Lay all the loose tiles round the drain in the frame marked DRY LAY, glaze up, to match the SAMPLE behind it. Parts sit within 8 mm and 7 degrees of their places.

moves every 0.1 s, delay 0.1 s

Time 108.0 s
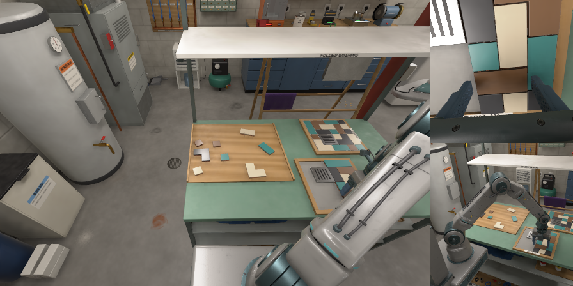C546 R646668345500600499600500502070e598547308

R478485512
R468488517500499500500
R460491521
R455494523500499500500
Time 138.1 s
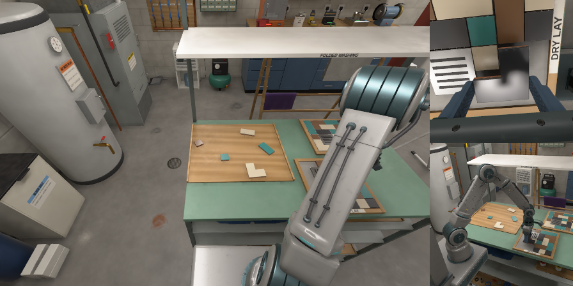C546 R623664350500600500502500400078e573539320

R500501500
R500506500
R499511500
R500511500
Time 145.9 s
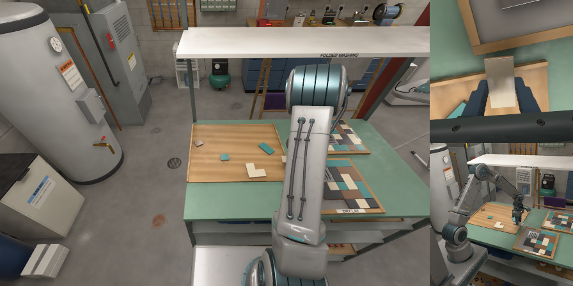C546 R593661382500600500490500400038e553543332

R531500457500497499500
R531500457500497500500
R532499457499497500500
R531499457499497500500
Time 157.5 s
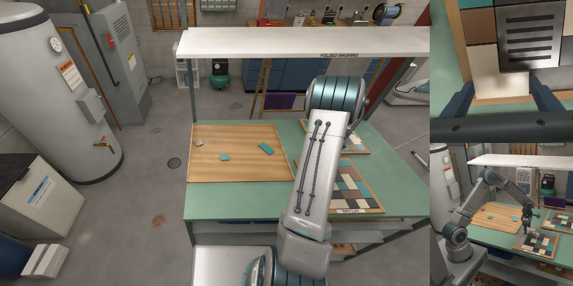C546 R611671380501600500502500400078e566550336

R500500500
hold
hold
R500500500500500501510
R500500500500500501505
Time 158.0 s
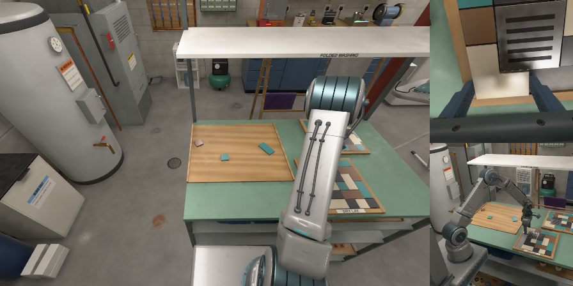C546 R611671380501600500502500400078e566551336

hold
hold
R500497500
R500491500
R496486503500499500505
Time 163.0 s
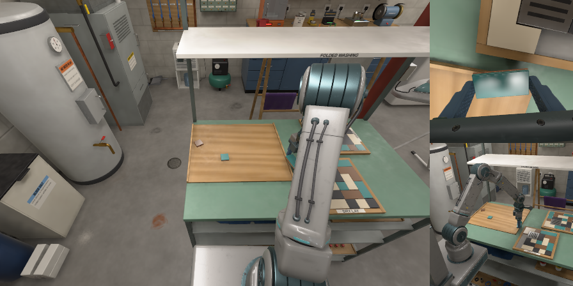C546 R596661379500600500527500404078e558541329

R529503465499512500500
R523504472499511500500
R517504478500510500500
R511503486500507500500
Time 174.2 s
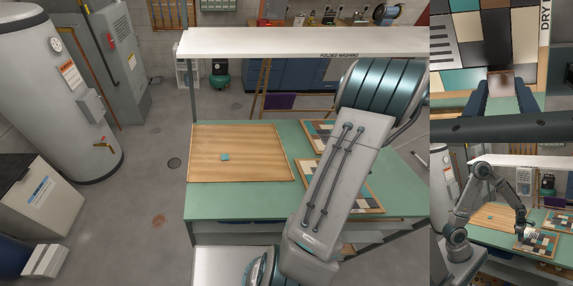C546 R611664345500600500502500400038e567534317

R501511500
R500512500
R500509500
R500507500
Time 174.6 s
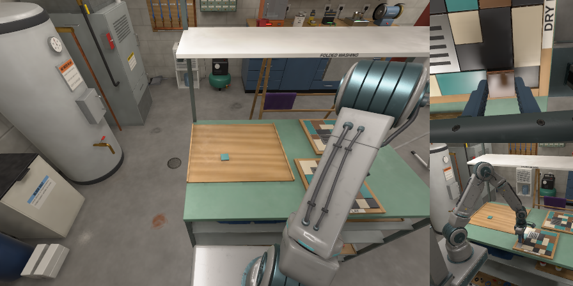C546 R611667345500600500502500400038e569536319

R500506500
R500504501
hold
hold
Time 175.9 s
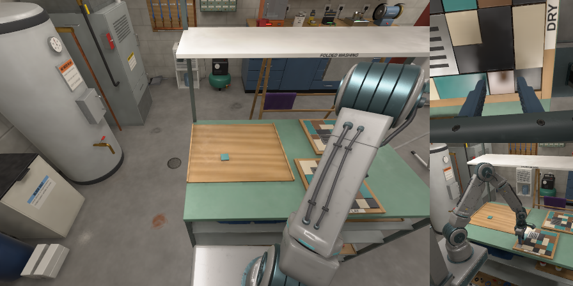C546 R612668345500600500502500400044e570537319

R479486511
R469488517
R462492520
R457494523500499500500
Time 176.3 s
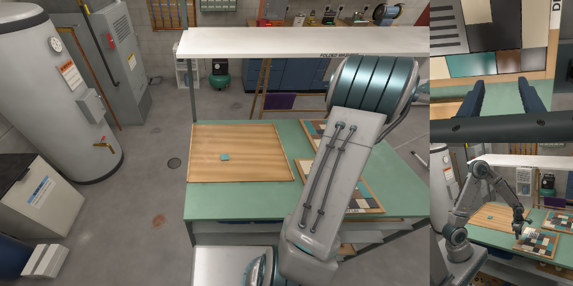C546 R604663350500600500502500400048e562533318

R454497525
R453499526500499500500
R453500525
R453500525500499500500
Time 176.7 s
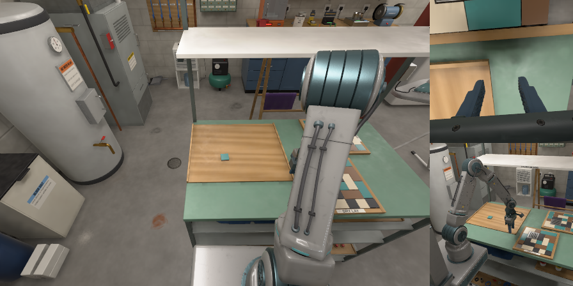C546 R585661360500600500503500400048e550532319

R453500525
R453500525
R453500525500499500500
R453500525
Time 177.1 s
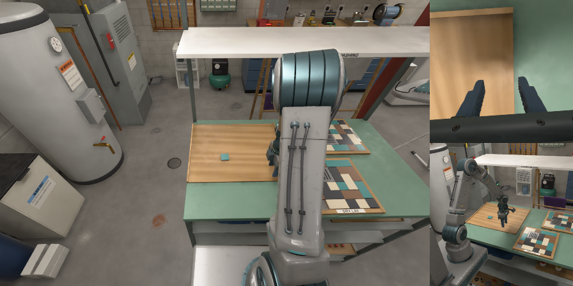C546 R565661371500600499504499400048e539534322

R453500525
R454500525500499501500
R454500525
R454500525501499500500
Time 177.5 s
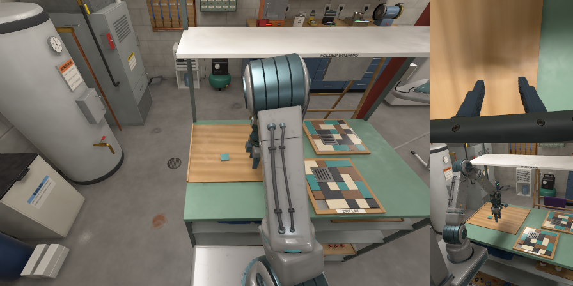C546 R546661381500600499506499400048e528537325

R455501524501499500500
R459502522
R466504518
R473504515500499500500
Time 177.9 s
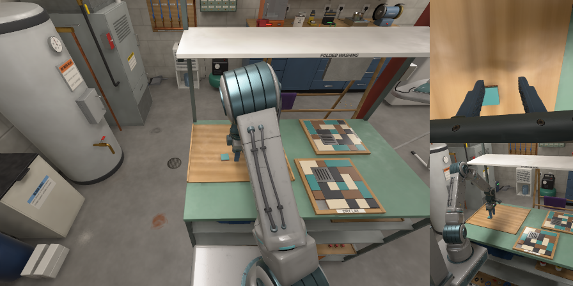C546 R527661392500600500507500400048e519543328

R481504510
R488504506
R494503503
hold
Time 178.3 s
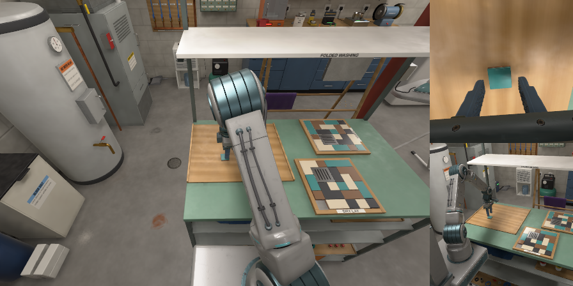C546 R518663396501600500508500400048e514547331

R500500501
hold
R500500500
R500504500
R500512500
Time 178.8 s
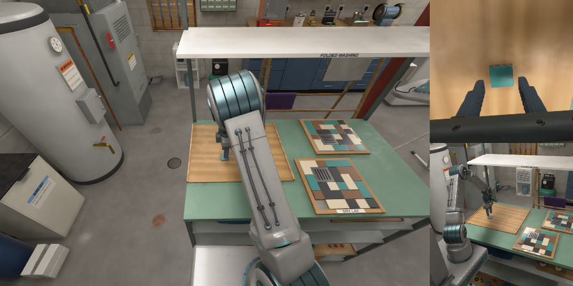C546 R518664397501600500508500400048e514547331

R500516500
R500516500
R500511499
R500507500
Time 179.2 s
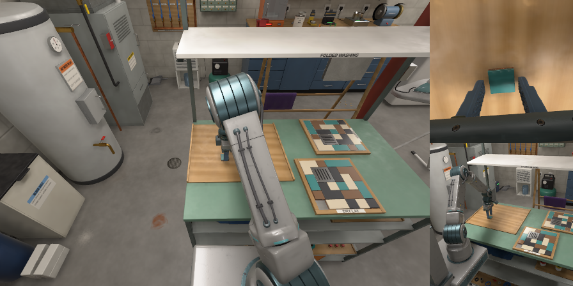C546 R518669397501600500508500400048e513550333

R500503500
hold
hold
R500500500500500500460
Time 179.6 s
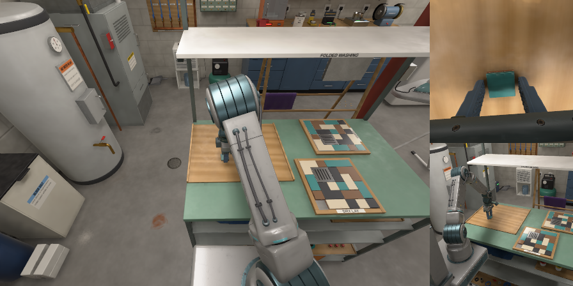C546 R518671397501600500508500400048e513551334

R500500500500500500460
R500500500500500500462
hold
R500499500
R500494500
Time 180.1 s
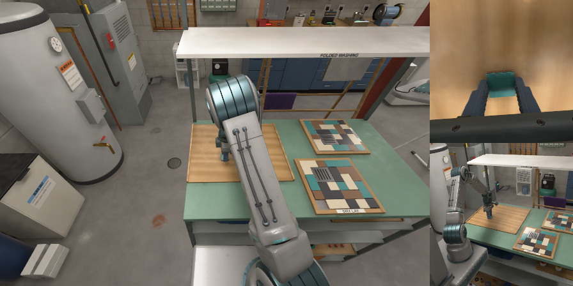C546 R517671397501600500508500400038e513551334

R502487499
R508483495
R516483490
R526486483
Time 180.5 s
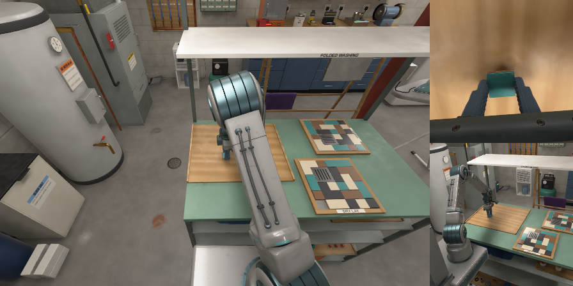C546 R520666396501600500508500400038e514548332

R534488478
R542492474500501500500
R545495471
R547498470499501500500
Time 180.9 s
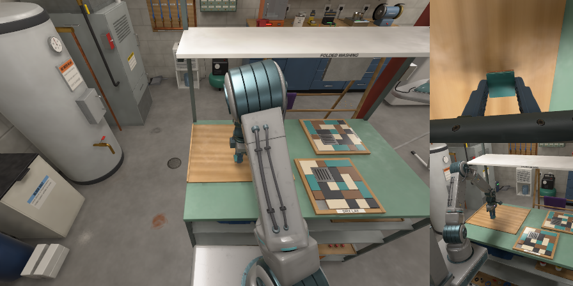C546 R535662386500600500507500400038e521540327

R547499470
R547499470500501500500
R547499469
R547500469500501500500
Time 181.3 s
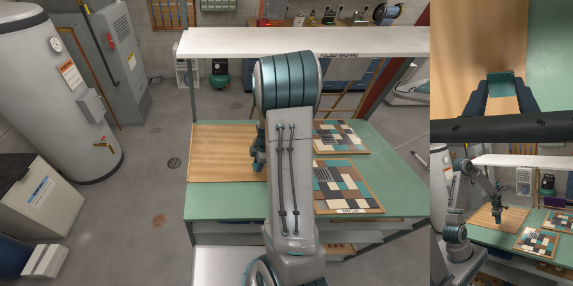C546 R554661373500600500506500400038e532535322

R547500470
R547500470499501499500
R547499470
R547500470500501500500
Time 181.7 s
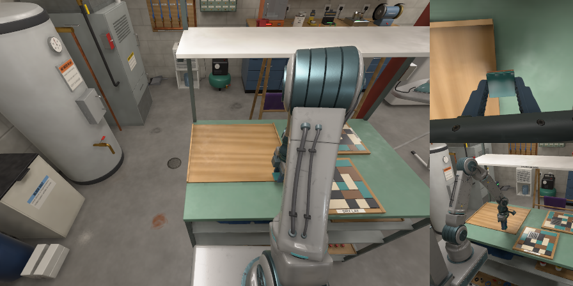C546 R574661360500600500505500400038e543531318

R547500470500501500500
R547500470
R545500470500501500500
R543502472
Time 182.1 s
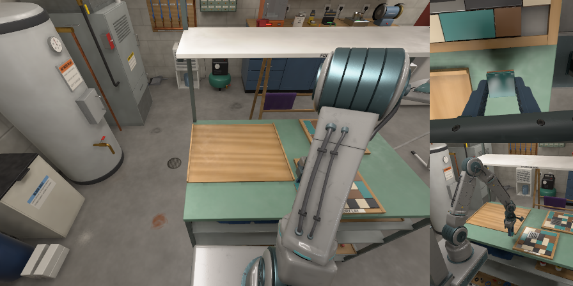C546 R593661347500600500504500400038e555530314

R539503475
R531504480499501499500
R523504485
R515504490
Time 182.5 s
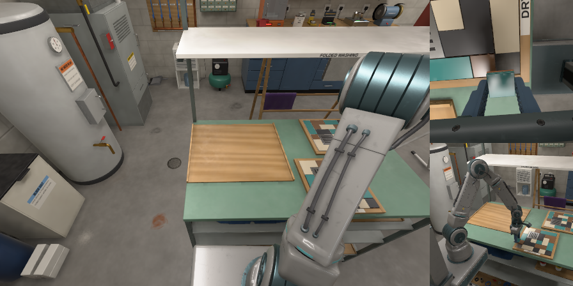C546 R608663337500600500502500400038e565531312

R509503494
R504502498
hold
hold
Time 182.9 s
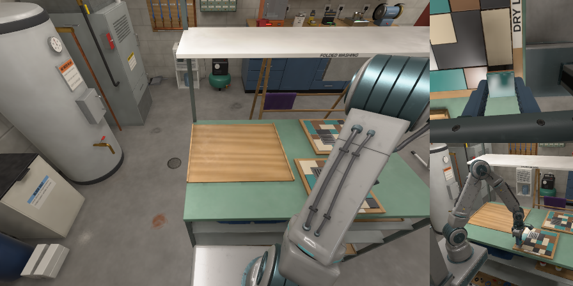C546 R611664335500600499502499400038e568532312

hold
R500505500
R500510499
R500512499
R500510500
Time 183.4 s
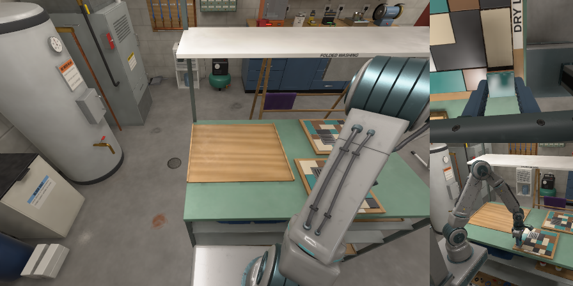C546 R611666335500600499502499400038e570533313

R500508500
R500506500
R500503500
R500501500
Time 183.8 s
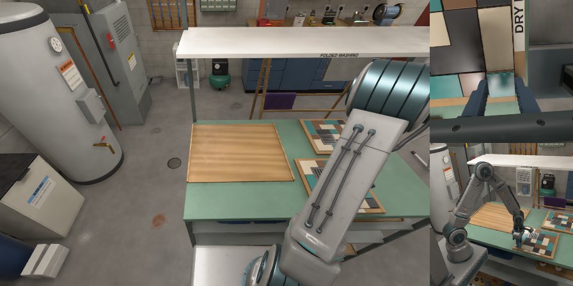C546 R611670335500600499502499400038e572535315

hold
hold
R500500500500500500510
R500500500500500500506
hold
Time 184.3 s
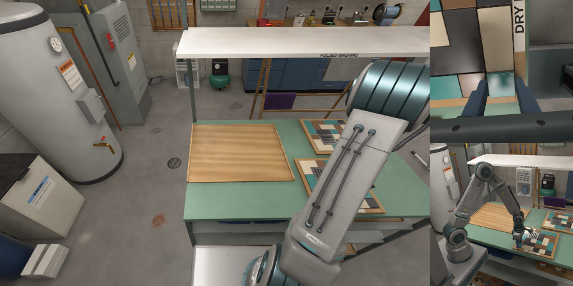C546 R612670335500600499502499400048e572535315

hold
R500497500
R500491500
R500483500500500500540
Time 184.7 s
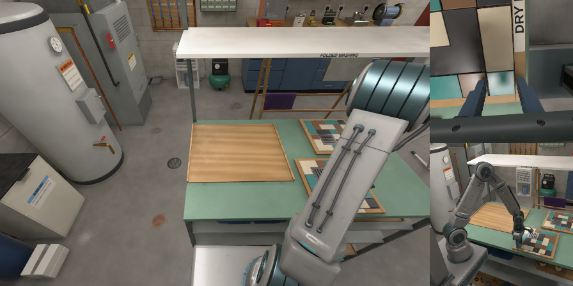C546 R612670335500600499502499400044e572535315

R500476499500500500540
R502470496501500500540
R503465494500500500528
R504463490
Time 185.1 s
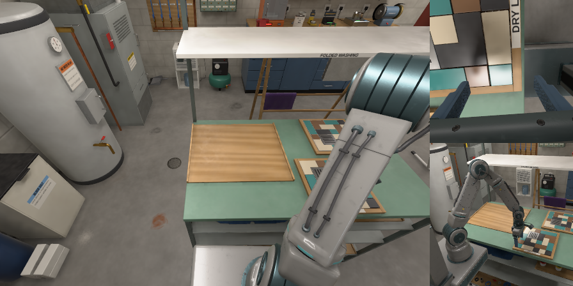C546 R612660334500600500502500400091e567530310

R504464488
R505467486
R506471485
R506476486
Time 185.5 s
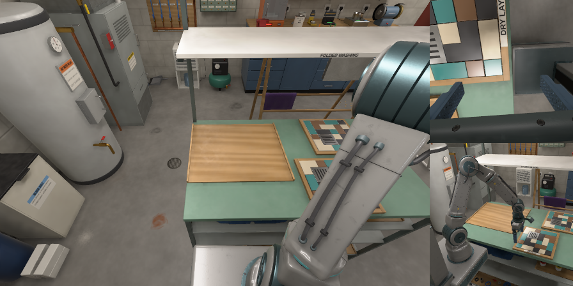C546 R614645329500600500502500400110e560523299

R505481488
R504486491
R503491494
R501495496
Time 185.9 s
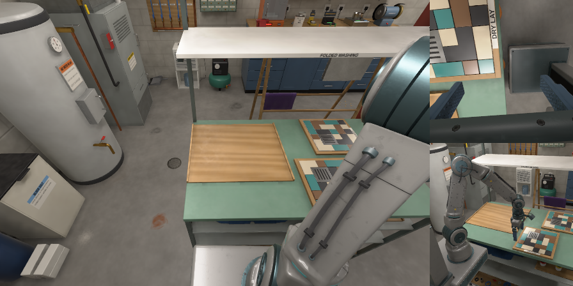C546 R616637324500600500502500400110e558520291

hold
hold
R500500500
hold
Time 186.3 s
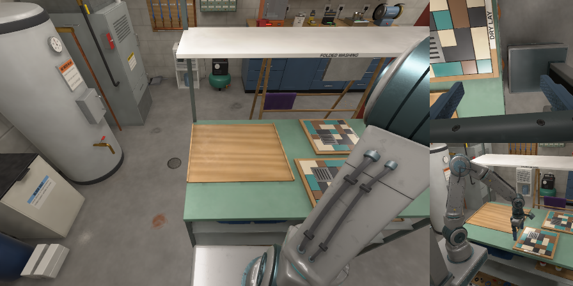C546 R616635323500600499502499400110e557520290

hold
hold
hold
hold
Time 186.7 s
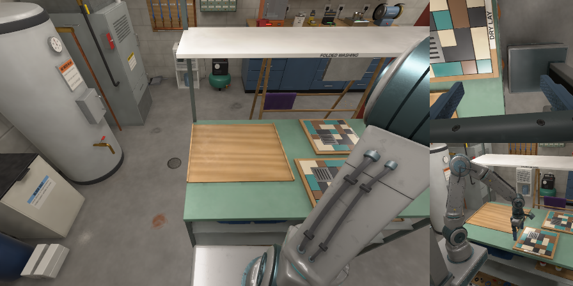C546 R616635323500600499502499400110e557520290

hold
hold
hold
hold
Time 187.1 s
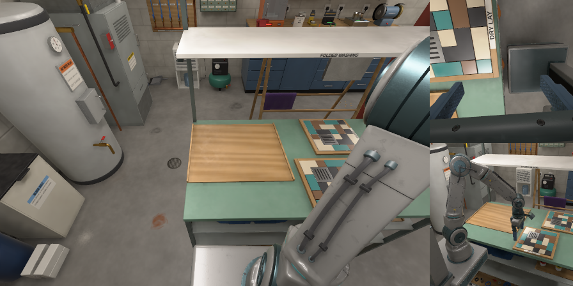C546 R616635323500600499502499400110e557520290

done
